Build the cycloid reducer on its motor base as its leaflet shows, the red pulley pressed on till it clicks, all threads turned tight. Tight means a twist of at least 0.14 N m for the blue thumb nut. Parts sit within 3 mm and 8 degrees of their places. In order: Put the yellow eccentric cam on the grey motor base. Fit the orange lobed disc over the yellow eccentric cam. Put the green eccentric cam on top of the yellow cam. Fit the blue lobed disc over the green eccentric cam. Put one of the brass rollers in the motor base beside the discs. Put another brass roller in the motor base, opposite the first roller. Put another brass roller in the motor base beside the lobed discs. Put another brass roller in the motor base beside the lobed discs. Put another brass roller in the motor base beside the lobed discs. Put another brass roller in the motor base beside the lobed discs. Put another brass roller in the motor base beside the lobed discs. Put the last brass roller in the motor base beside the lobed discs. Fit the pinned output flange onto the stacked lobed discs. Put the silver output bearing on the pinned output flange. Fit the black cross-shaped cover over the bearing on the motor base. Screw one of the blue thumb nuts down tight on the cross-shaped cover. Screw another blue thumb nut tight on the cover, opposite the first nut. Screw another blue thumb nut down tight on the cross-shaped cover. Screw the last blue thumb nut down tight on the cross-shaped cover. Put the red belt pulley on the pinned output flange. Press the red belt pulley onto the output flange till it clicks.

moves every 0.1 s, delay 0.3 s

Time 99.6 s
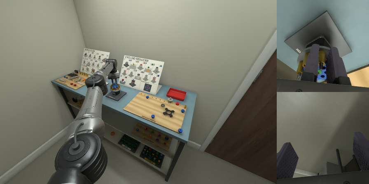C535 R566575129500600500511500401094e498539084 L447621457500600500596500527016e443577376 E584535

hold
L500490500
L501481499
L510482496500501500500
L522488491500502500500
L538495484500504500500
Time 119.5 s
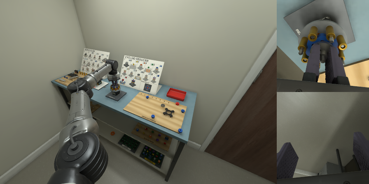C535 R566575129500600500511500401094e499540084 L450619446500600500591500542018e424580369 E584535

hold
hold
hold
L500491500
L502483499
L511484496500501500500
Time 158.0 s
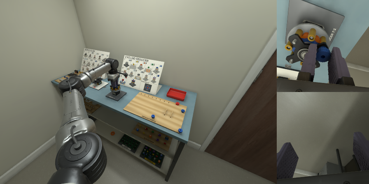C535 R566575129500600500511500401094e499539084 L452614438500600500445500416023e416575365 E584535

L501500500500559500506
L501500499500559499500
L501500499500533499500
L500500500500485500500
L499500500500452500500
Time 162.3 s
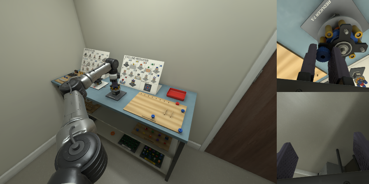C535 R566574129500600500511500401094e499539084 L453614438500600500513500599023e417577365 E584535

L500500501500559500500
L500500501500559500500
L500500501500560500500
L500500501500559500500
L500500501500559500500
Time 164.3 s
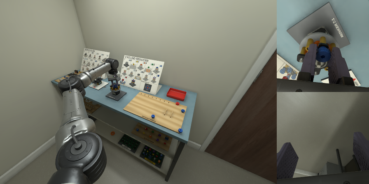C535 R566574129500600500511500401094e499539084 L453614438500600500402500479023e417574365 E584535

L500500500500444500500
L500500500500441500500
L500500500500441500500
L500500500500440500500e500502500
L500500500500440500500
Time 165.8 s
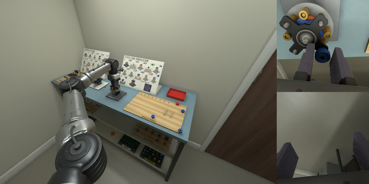C535 R566575129500600500511500401094e499540084 L453614438500600500587500451029e416576365 E584535

L500500500500441500500e499503500
L500500500500441500500
L500500500500441500500
L500500500500441500500
Re500500499 L500500500500441500500e500505500
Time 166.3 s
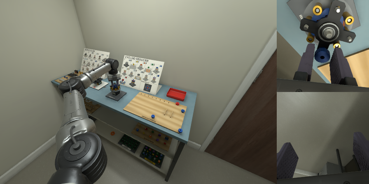C535 R566575129500600500511500401094e499540084 L453614438500600500582500557029e417577365 E584535

L500500500500441500500
L500500500500441500492
L500500500500441500500
L500500500500449500500
L500500500500490500500
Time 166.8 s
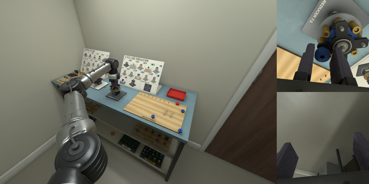C535 R566574129500600500511500401094e499540084 L453614438500600500496500600029e417578365 E584535

L500500500501535500500
L500500500500556500497e499502498
L500500500500559500500
L500500500500559500500
L500500500500560500500
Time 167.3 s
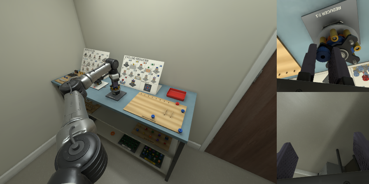C535 R566575129500600500511500401094e499540084 L453614438500600500469500595023e417578365 E584535

L500500500500559500500
L500500501500559500500
L500500501500559500500
L500500501500559500500e499500500
L500500501500559500500
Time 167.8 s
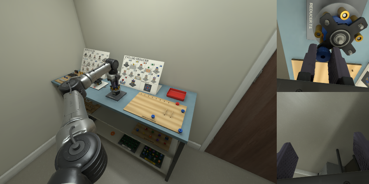C535 R566575129500600500511500401094e499540084 L453614438500600500564500577023e416577365 E584535

L500500501500559500500
L500500501500559500500
L501500501500559500500e501500501
L501500501500559500500
L501500501500559500500
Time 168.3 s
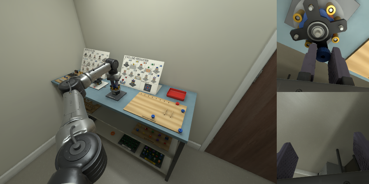C535 R566574129500600500511500401094e499540084 L453614438500600500597500476023e416576365 E584535

L501500501500559500500
L501500501500559499500e500502500
L501500500500559499500
L501500500500559500500
L501500500500560500500
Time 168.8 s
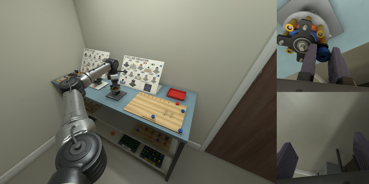C535 R566575129500600500511500401094e499540084 L453614438500600500510500400023e416576365 E584535

L501500500500559500500
L501500500500559500500
L501500500500560500506e500502500
L501500500500559499500
L501500500500555499500
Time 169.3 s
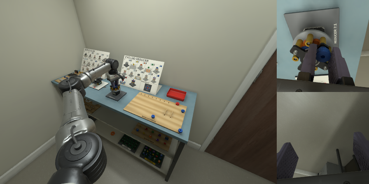C535 R566575129500600500511500401094e499540084 L453614438500600500421500438023e416575365 E584535

L500500500500534500500
L499500500500512500500
L499500500500502500500
hold
hold
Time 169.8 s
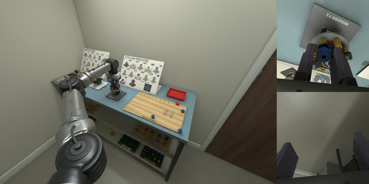C535 R566575129500600500511500401094e499540084 L453614438500600500405500530029e416575365 E584535

hold
L500500500500475500500
L500500500500450500500
L500500500500441500500e499503499
L500500500500441500500
L500500500500441500500
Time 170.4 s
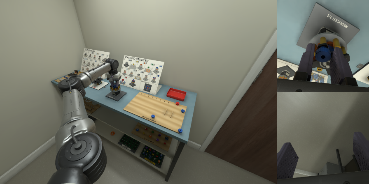C535 R566575129500600500511500401094e499540084 L453614438500600500400500496029e416575365 E584535

L500500500500441500500
L500500500500440500500
L500500500500441500500e500504500
L500500500500441500500
L500500500500441500500
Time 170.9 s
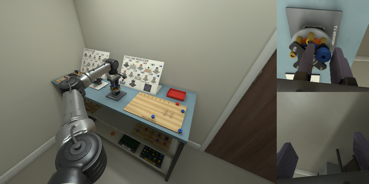C535 R566575129500600500511500401094e499540084 L453615438500600500450500413029e416575365 E584535

L500500500500441500500
L500500500500440500500
L500500500500441500500
L500500500500441500500e500504501
L500500500500441499500
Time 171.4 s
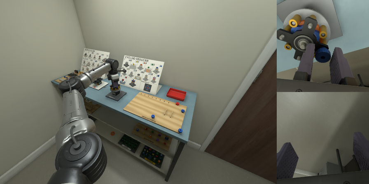C535 R566575129500600500511500401094e499540084 L453614438500600500557500418029e416576365 E584535

L500500500500441499500
L500500500500440500500
L500500500500441500500
L500500500500441500500e501505499
L500500500500441500492
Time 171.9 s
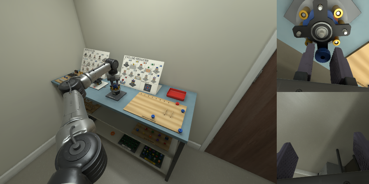C535 R566574129500600500511500401094e499540084 L453614438500600500596500527029e416577365 E584535

L501500500500441500500
L500500500500449500500
L500500500500490500500
L500500500500535500500
L500500500500556500500
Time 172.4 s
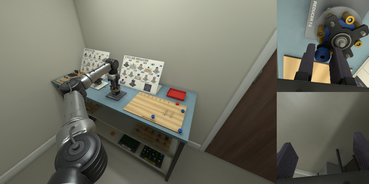C535 R566574129500600500511500401094e499540084 L453614438500600500530500595025e417578365 E584535

L500500500500560500495
L500500500500559500500e499500500
L500500500500559500500
L500500501500559500500
L500500501500559500490
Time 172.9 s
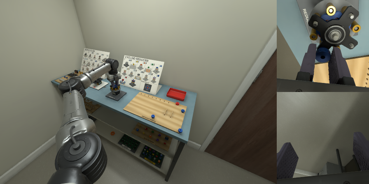C535 R566574129500600500511500401094e499540084 L453614438500600500586500552024e416576365 E584535

L500500501500559500500
L500500500500555500500e500502501
L500500500500535500500
hold
L501500500500502500500
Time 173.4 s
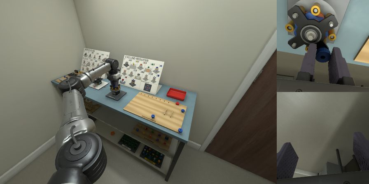C535 R566574129500600500511500401094e499540084 L453614438500600500584500446024e416575365 E584535

hold
L500500500500504500500
L500500500500525500500
L500500500500547500500
L500500500500557500500
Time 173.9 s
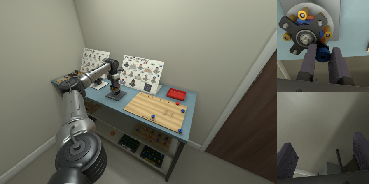C535 R566574129500600500511500401094e499540084 L453614438500600500570500428024e416576365 E584535

L501500500500559500500
L501500500500559500500
L501500500500559500500e500502500
L500499500500559500500
L500499500500555500500
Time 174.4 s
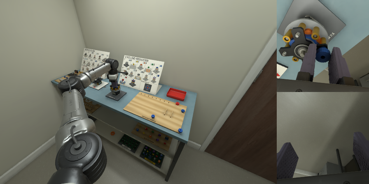C535 R566574129500600500511500401094e499540084 L453614438500600500487500401024e416575365 E584535

L500500501500534500500
L500500501500512500490
L500500501500503500490
L500500501500500500490
hold
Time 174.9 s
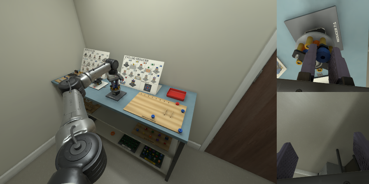C535 R566575129500600500511500401094e499540084 L453615438500600500417500445022e416575365 E584535

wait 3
L500500501501525500500
L500500501501546500500
L500500501500534500500
L501500500500513500490
hold
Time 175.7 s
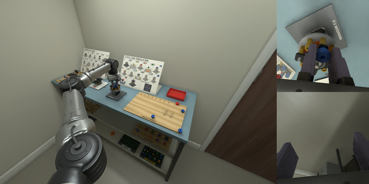C535 R566575129500600500511500401094e499540084 L453615438500600500403500476024e416575365 E584535

hold
hold
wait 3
L500500500500500500510
L500500500500500500505
hold
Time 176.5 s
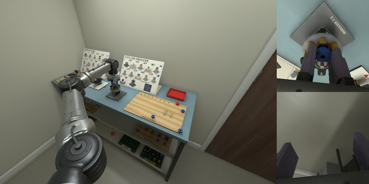C535 R566575129500600500511500401094e499540084 L453615438500600500401500487024e416575365 E584535

hold
hold
hold
hold
hold
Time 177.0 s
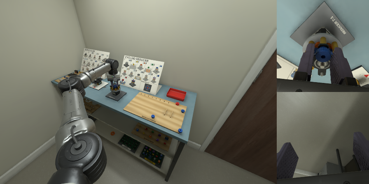C535 R566575129500600500511500401094e499540084 L453615438500600500401500487029e416575365 E584535

L501492499500499500500
L504485496500497500500
L515488488500489500500e498501499
L527495478500480500506
L536502470499469500500
L541506466499460500500
L541508466500455500500
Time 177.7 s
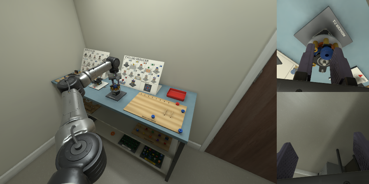C535 R566575129500600500511500401094e499540084 L457610434500600501403500475029e416574364 E584535

L540508468500453500500e504505503
L538507469499452499500
L537507470499452499500
L535507471499452500500
L536507471500451500500e514502508
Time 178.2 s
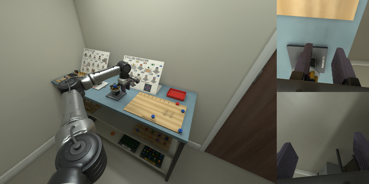C535 R566575129500600500511500401094e499540084 L478613417500600501449500414035e416576364 E584535

L536507470500450500500e516504509
L536507470500451499500e518502509
L536507471499451499500e521500510
L537507470499452500500e523499510
L539507468500453500500e527500511
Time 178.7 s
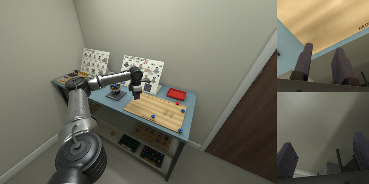C535 R566574129500600500511500401094e499540084 L498617400500600501538501408035e422576368 E584535

L539511467500454500500
L539518468500457499500
L532523473500465499500
L518524484499477500500
L507519494499487500500
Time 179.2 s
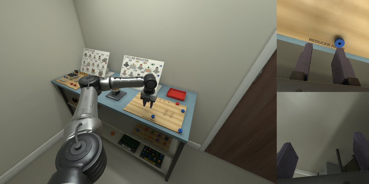C535 R566574129500600500511500401094e499540084 L519622383500600500596501471035e436576374 E584535

hold
hold
hold
L500500500
L499504500
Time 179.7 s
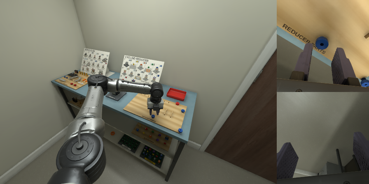C535 R566574129500600500511500401094e499540084 L526631377500600500600500502035e445576376 E584535

L499512501
L499518501
L499518500
L499514500
hold
hold
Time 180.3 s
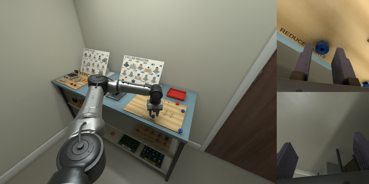C535 R566574129500600500511500401094e499540084 L526636377500600500600500502035e446576376 E584535

L500499500500500500484
L500500500
hold
hold
hold
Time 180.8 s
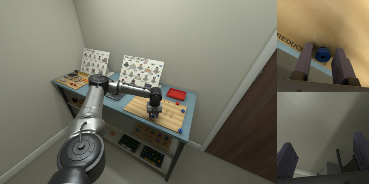C535 R566574129500600500511500401094e499540084 L526639377500600500600500502035e446576376 E584535

hold
L500500500500500500493
L500500500500500500504
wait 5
L499488501500497500500
L497476503500494500500
L488468512500487500500e484500497
L478466522500478500500e476502495
L467472532500470500500e471501491
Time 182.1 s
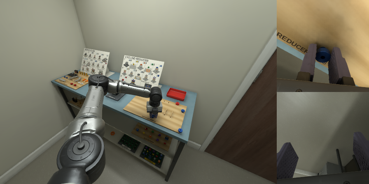C535 R566574129500600500511500401094e499540084 L525635378500600500600500505024e444576376 E584535

L461481539500466500500e470500490
L458487541500462500500e471499489
L458488542501458500500e476499490
L458489542501455501500e480499491
L458489542500454501500e485499493
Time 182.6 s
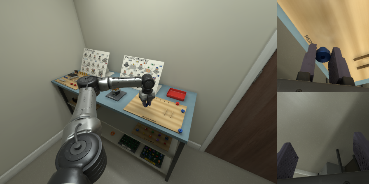C535 R566575129500600500511500401094e499540084 L510621393501600499585500553024e429576371 E584535

L458489542500453500500e488499494
L457489543501453500500
L458490542501454501500
L458489542501454501500
L458489543501457500500
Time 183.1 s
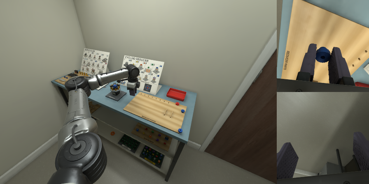C535 R566575129500600500511500401094e499540084 L489616414500600499523501597024e421576368 E584535

L458489543500459500500e511499506
L458490542500463501500
L460491542501467501500
L465495537501475501500
L473501529501483501500
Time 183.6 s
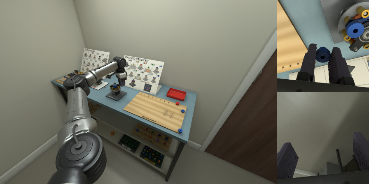C535 R566575129500600500511500401094e499540084 L465610437501600499442501582024e423574368 E584535

L485510516501491501500
L496515506501497501500
L500510501
L501503501
hold
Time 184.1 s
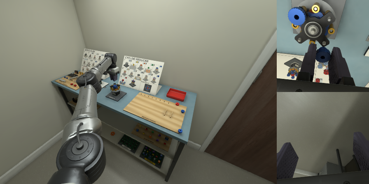C535 R566575129500600500511500401094e499540084 L448610454501600499414501550024e436573373 E584535

hold
L501504499500500500505
L501508499500504500500
L500506500500525500500
L500502501500546500500
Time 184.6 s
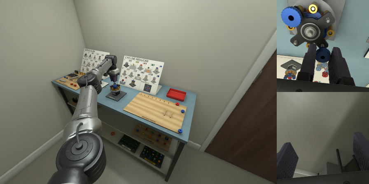C535 R566575129500600500511500401094e499540084 L448612454500600500414500550024e436574374 E584535

L500500500500556500500
L500500500500558500500
L500500500500559500500
L500500500500558500500
L500500501500558500500
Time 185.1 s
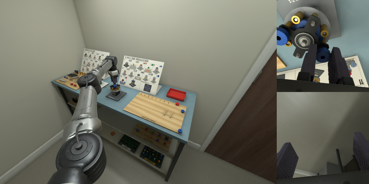C535 R566575129500600500511500401094e499540084 L448614454500600500455500589023e435574374 E584535

L500500501500559500500
L500500501500559500500
L500500501500558500500
L500500501500559500500
L500500501500559500500
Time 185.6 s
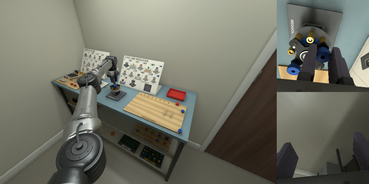C535 R566575129500600500511500401094e499540084 L448614454500600500560500580023e435574374 E584535

L501500501500558500500
L501500501500558500500
L501500501500559500500
L501500501500559500500
L501500501500559500500
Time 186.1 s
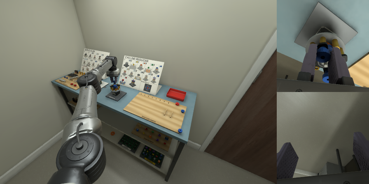C535 R566575129500600500511500401094e499540084 L448614454500600500596500471023e435574374 E584535

L501500501500558500500
L501500500500559500500
L501500500500559500500
L501500500500559499500
L501500500500558499500
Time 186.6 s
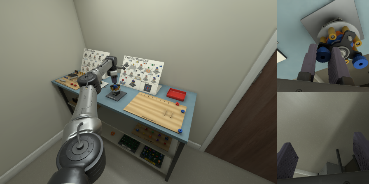C535 R566575129500600500511500401094e499540084 L448614454500600500527500404023e436573374 E584535

L501500500500558500500
L501500500500559500500
L501500500500559500500
L501500500500555500500
L500500500500534500500
